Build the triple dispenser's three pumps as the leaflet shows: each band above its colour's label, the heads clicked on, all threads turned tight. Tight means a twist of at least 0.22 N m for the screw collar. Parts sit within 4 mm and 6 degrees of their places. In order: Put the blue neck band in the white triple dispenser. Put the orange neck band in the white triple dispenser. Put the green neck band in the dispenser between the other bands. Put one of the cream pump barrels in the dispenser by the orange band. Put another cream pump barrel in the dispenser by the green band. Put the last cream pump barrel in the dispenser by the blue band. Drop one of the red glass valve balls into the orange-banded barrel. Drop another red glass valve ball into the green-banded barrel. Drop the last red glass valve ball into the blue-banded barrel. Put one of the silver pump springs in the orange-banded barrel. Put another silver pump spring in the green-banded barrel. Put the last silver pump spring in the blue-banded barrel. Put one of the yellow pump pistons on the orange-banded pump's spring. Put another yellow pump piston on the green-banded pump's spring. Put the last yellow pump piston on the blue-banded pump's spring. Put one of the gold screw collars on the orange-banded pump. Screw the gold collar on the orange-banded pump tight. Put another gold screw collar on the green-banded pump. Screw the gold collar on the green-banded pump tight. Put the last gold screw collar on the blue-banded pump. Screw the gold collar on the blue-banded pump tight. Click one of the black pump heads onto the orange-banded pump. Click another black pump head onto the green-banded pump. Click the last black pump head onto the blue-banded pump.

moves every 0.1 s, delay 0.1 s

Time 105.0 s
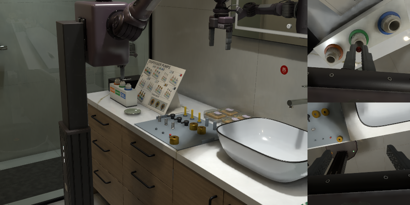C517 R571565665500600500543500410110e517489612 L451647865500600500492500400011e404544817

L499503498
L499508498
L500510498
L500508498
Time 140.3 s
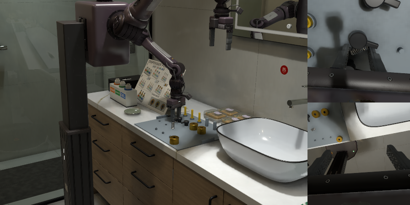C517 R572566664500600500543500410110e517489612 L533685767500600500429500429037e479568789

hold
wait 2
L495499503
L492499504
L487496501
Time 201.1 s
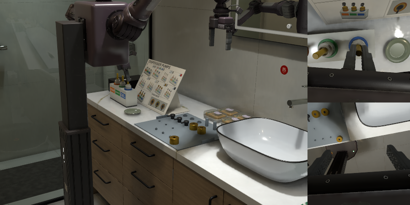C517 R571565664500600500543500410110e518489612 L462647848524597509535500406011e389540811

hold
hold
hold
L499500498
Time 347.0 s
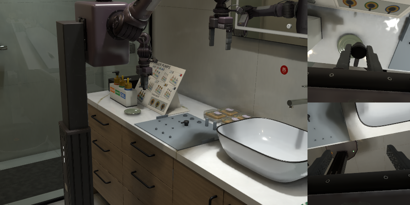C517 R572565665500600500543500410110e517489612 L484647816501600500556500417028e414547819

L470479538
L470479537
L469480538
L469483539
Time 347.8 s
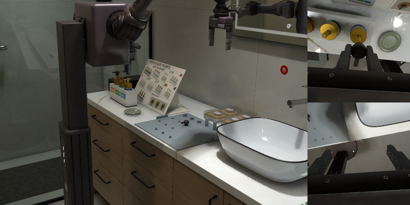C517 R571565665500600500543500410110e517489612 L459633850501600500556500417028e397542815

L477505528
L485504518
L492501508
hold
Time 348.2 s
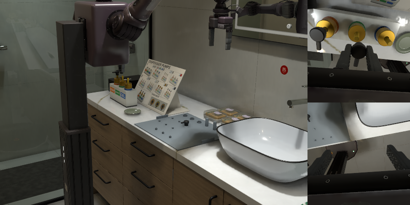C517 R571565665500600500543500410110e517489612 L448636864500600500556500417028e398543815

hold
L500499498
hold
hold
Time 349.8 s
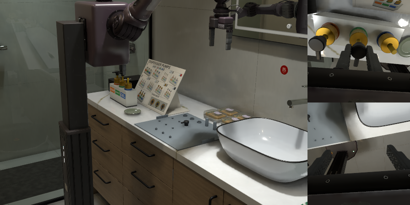C517 R572565665500600500543500410110e517489612 L451640865500600500556500417028e402544816

hold
hold
L499505498
L498510498
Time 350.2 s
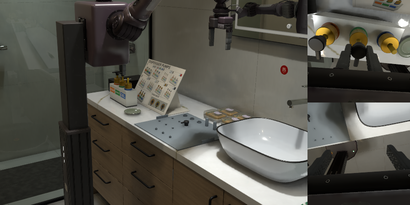C517 R571565665500600500543500410110e517489612 L451641865500600500556500417028e402544816

L498514498
L498515498
L498515498
hold
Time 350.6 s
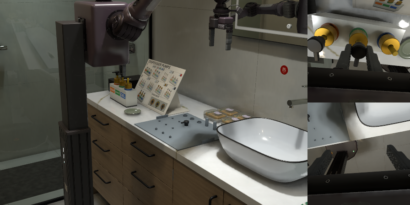C517 R571566663500600500543500410110e518489612 L451642865501600502556501417028e402544816

hold
hold
L498515499
L498517499
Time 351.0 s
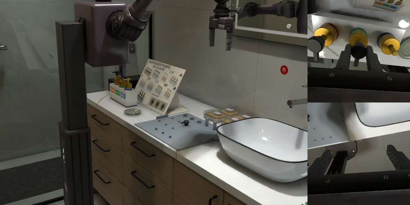C517 R572566664500600500543500410110e518489612 L451642865501600501556501417028e402545816

hold
hold
L498508499499499500500
L498504499499497500500
L498500499499497500500
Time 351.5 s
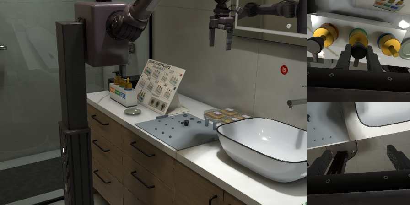C517 R572566664500600500543500410110e518489612 L451643865501600501557500418028e402545816

L498497499499497500500
L498496498
hold
hold
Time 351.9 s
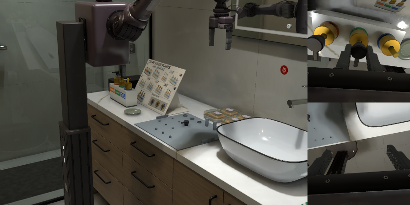C517 R571565665500600500543500410110e517489612 L451642865501600500560499420028e402545816

hold
hold
L500499499500500501500
L500497499
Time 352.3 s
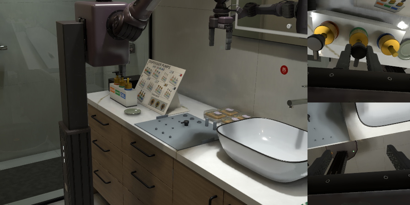C517 R571565665500600500543500410110e517489612 L451642865500600500560500420028e402544816

L499492498
L499491498
hold
hold
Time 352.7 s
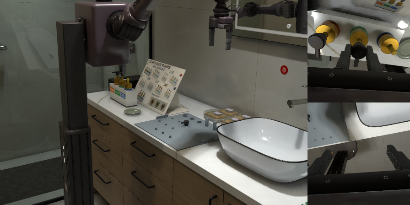C517 R571565665500600500543500410110e517489612 L451640865500600500560500420028e401544816

L500500498
L500504498
L499508498
L499508499
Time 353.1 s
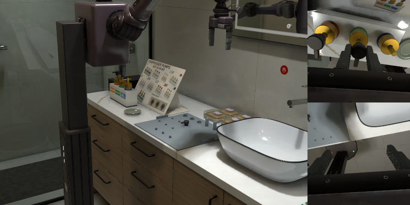C517 R571565665500600500543500410110e517489612 L451642865500600500560500420028e402544816

hold
L499500498500500500514
hold
hold
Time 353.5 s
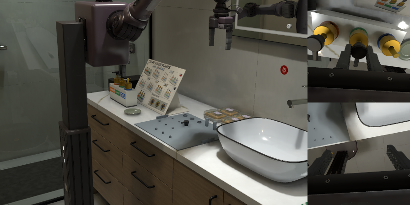C517 R571565665500600500543500410110e517489612 L451643865500600500560500420028e402545816

hold
L500497499
L500487498
L501478497500500500506
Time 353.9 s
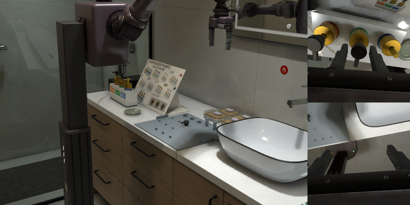C517 R572565665500600500543500410110e517489612 L451641865500600500560500420042e402544816

L505478491
L512484483
L522495472
L529505463
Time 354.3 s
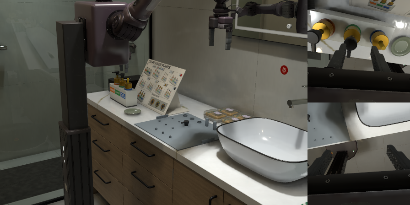C517 R571565665500600500543500410110e517489612 L455635860500600500560500420048e400543815

L534510458
L535511458
L534511457500501500500
L534510457
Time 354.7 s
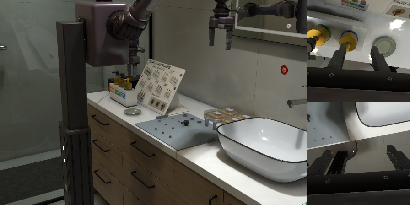C517 R572565665500600500543500410110e517489612 L469639842500600500560500420048e404545817

L534510457e527505506
L534510457e530507505
L534510458e533509504
L533511457e535512502
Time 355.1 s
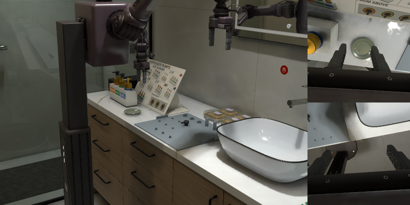C517 R571565665500600500543500410110e517489612 L486645821500600500559500419048e418549819

L534510458
L534511457
L534510458500501499500
L534510458
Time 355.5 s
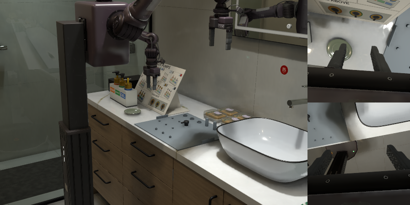C517 R572565665500600500543500410110e517489612 L502650802500600500558500419048e435555818

L534510458
L533510458
L533511458e546511481
L533511458
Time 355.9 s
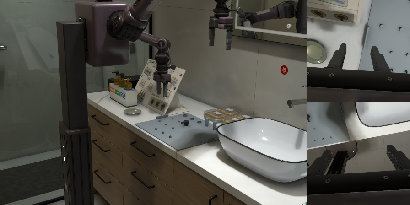C517 R572565665500600500543500410110e517489612 L517655783500600500558500419048e454561811

L534510458
L533511458
L532514459
L532518461500501500500
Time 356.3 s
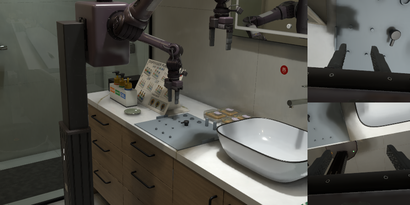C517 R572565664500600500543500410110e517489612 L532661764500600500558500419048e472566798

L530522463
L527524467
L520521475
L512515484
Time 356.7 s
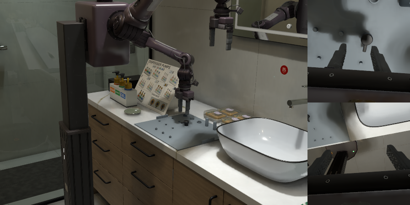C517 R572566664500600500543500410110e517489612 L544670751499600500558501418048e482570784

L504507493
hold
L498499501500500499500
hold
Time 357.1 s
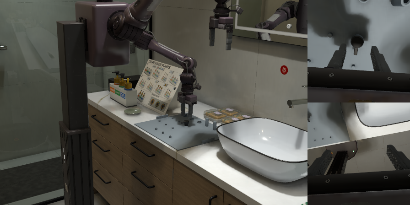C517 R572565664500600500543500410110e517489612 L546673748500600500558500418048e485572777

L499501501
L500508502
L499515502
L498517502
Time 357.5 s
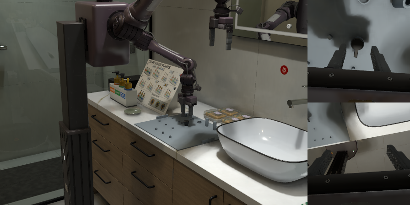C517 R572566664500600500543500410110e517489612 L546677748500600500558500418048e485574775

L499516502500500500472
L499512501
L498508500
hold
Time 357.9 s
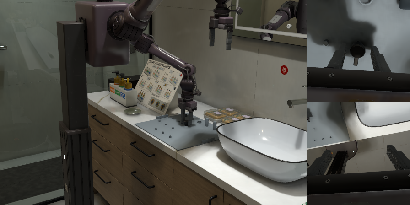C517 R572566664500600500543500410110e517489612 L546683749500600500558500418042e486577771

L498500500
hold
hold
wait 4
L497499501
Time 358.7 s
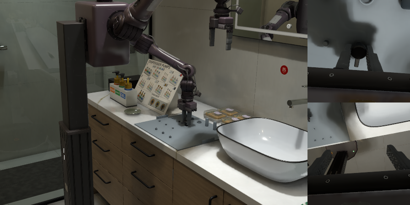C517 R572566664500600500543500410110e517489612 L546683749500600500558500418029e486577771

hold
hold
hold
L497487502
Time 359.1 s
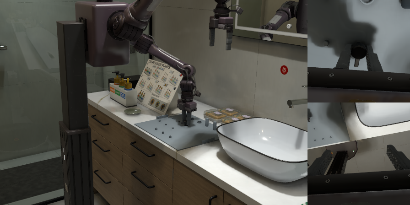C517 R572566664500600500543500410110e517489612 L546683749500600500558500418029e485577772

L495476504
L485474514
L475477525
L468478533
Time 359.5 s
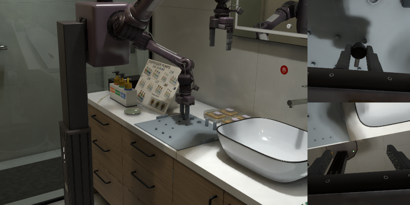C517 R572566664500600500543500410110e517489612 L541673755500600500558500418029e480572785

L464479537500501500500
L464480538
L464481538e466484534
L463481538e465483530
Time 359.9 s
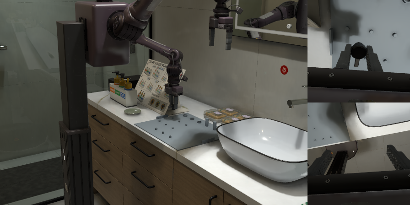C517 R572565665500600500543500410110e517489612 L527665770501600500557500418029e469568799

L463481537
L463481537
L464481538
L464481538500501500500
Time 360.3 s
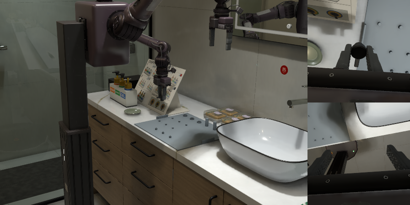C517 R572565665500600500543500410110e517489612 L510656789500600500557500418029e446559815

L464481538
L464480537
L464480537
L464481537
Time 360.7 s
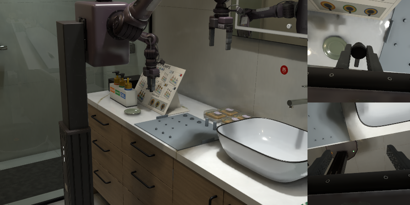C517 R572565665500600500543500410110e517489612 L494647806501600500556500417029e426552819

L464481537
L464482537
L464483538500501501500
L464485539
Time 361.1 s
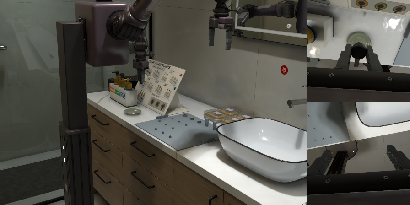C517 R571565665500600500543500410110e517489612 L478639823500600500556500417029e409546818

L463488538500500500500
L463492538
L465496536
L473498528
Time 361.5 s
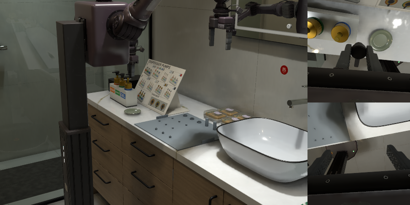C517 R571565665500600500543500410110e517489612 L463636841500600500556500417029e398543815

L481499519
L490499508
hold
hold
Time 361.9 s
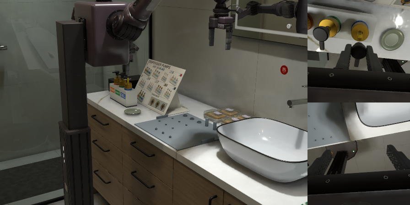C517 R571565665500600500543500410110e517489612 L458636846500600500555500417029e396542814

L500499499
hold
L500500499
L505503502
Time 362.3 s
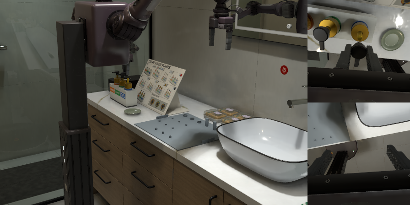C517 R571565665500600500543500410110e517489612 L458636846500600500556500417029e396542814

L509507504
L507510503500501500500
L503509500
L500505499
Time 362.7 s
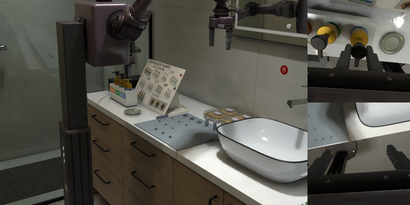C517 R572565665500600500543500410110e517489612 L461640848500600500555500416029e400544815

hold
hold
hold
L499505498
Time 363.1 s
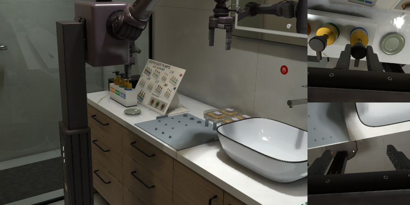C517 R571565665500600500543500410110e517489612 L461640848500600500555500416029e400544815

L500510498
L499513498
L499514499
L499513499
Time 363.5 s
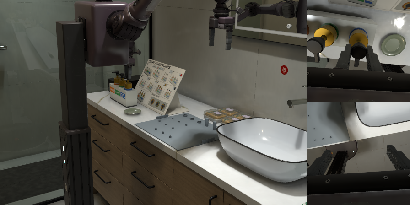C517 R571565664500600500543500410110e518489612 L461643848501600501555500417029e401544816

hold
hold
L498503499
L498497499
